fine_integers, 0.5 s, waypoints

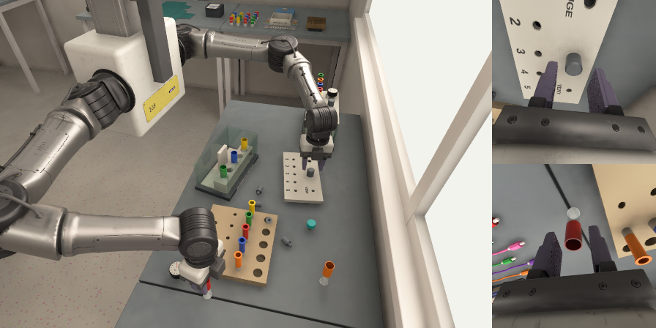R 440 -457 84, 0 0 -100, 14 99 0, 38. L 600 23 71, 0 1 -100, 97 26 0, 42. Base. Camera 636 -747 739, -24 70 -67, 94 33 1
44042,-45713,8386,2149,31324,-43,3817,60019,2337,7109,-19090,-24934,-102,4197,0,0,0

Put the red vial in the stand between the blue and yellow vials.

44027,-45728,7452,2152,31323,-44,1817,59994,2358,7120,-19090,-24935,-96,4196,-1,18,1
